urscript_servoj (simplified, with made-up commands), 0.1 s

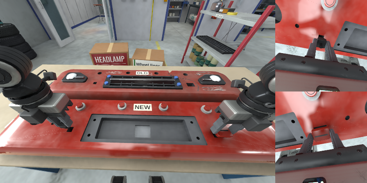R joints 123 84 -120 142 -83 91 -122, 256 -288 32, -7 0 -100, -2 -100 0, 48. L joints 127 72 -121 141 101 -85 64, 272 249 48, -3 0 -100, -3 -100 0, 24. Torso joints 419. Base. Head 0 45. Camera 121 0 349, 71 0 -71, 0 -100 0
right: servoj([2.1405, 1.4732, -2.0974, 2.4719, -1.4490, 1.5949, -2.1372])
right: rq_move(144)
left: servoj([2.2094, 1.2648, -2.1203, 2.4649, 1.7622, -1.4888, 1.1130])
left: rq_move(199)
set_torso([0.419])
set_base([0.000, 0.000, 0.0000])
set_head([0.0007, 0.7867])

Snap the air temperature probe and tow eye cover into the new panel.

right: servoj([2.1381, 1.4713, -2.0981, 2.4701, -1.4510, 1.5931, -2.1380])
right: rq_move(167)
left: servoj([2.1809, 1.2761, -2.1347, 2.4716, 1.7299, -1.4675, 1.1090])
left: rq_move(255)
set_base([0.000, 0.000, -0.0002])
